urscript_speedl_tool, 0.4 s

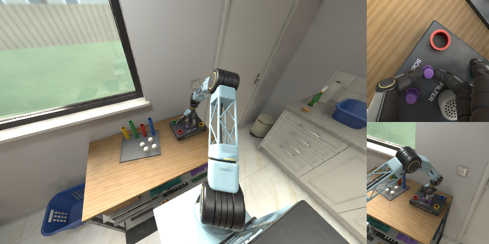R 38 836 818, -23 94 -24, -84 -7 54, 21, tips 0 -22 175, 30 98 175, 0 22 178, -30 98 175. Base. Camera 939, 0 69 72, 100 0 0

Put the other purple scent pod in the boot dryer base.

speedl(in_tool([0.002, 0.001, -0.010, 0.00, 0.00, 0.00]), a=5)
rq_move(192)
set_thumb([0.000, -0.032, 0.001])
set_index([0.000, 0.035, -0.020])
set_middle([0.000, 0.030, 0.002])
set_ring([0.000, 0.035, -0.020])
set_base([0.000, 0.000, 0.000])
